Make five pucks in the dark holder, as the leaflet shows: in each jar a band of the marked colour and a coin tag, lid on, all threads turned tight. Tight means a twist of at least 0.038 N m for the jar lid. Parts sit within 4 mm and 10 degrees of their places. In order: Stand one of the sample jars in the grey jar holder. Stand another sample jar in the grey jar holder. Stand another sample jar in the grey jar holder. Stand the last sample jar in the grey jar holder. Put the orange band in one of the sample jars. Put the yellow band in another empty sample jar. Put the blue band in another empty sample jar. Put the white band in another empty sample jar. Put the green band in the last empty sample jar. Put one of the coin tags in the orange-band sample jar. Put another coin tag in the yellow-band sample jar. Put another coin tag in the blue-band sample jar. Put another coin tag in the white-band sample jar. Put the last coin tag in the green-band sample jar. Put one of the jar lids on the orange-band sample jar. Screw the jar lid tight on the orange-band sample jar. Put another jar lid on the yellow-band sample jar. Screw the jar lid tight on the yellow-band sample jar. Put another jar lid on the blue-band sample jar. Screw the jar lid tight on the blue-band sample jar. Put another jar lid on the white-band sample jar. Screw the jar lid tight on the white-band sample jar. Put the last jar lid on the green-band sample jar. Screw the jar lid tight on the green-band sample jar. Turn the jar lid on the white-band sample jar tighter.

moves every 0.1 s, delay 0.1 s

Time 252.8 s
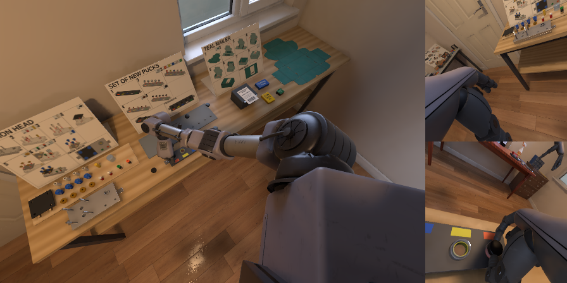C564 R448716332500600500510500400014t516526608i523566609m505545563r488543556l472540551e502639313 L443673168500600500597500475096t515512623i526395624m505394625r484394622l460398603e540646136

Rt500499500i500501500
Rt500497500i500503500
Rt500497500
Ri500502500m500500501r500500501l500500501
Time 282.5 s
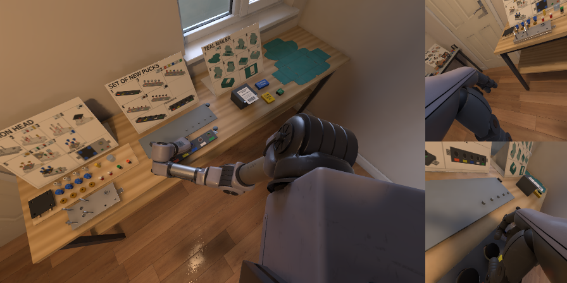C564 R460713339499600498557502582019t515523608i523570610m505544570r488542561l473538556e520654285 L443673168500600500597500475096t515512623i526395624m505394625r484394622l460398603e540646136

R479497486501461501500r500499503
R477499485501458501500m500500502
R477500485501457501500
R477500485501457501500
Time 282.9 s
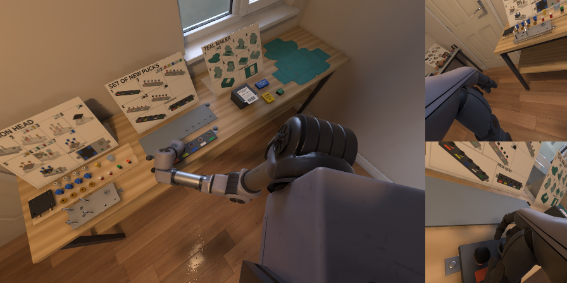C564 R451711334500600499506501600019t515523608i523570610m505543574r489540566l473538559e526656278 L443673168500600500597500475096t515512623i526395624m505394625r484394622l460398603e540646136

R477500485500457501500
R477500486500457501500
R477500486500457501500
R477500485500457501500
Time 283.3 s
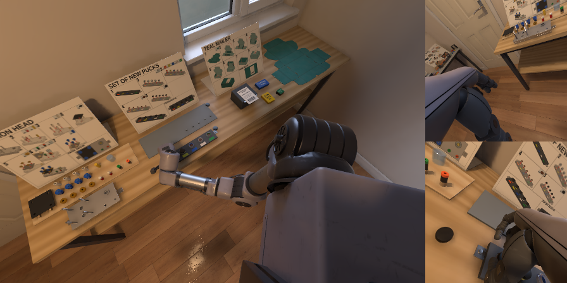C564 R441711327500600499443501582019t515523608i523570610m505544574r489540566l473538559e530657276 L443673168500600500597500475096t515512623i526395624m505394625r484394622l460398603e540646136

R476500485500457501500
R476504486500457501500
R477507486500458501500
R481509488499465500500
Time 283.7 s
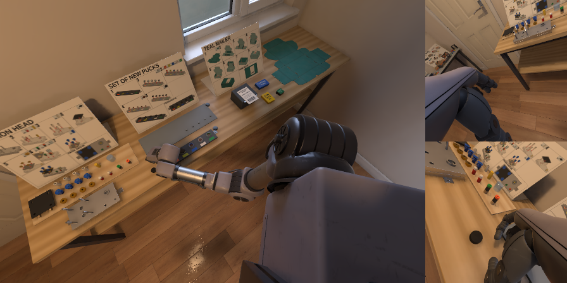C564 R431712321500600500405500531019t515523608i523570610m505544574r489540566l473538559e527656282 L443673168500600500597500475096t515512623i526395624m505394625r484394622l460398603e540646136

R485511491499474500500
R492507495499486501500
R498503499499495501500
hold
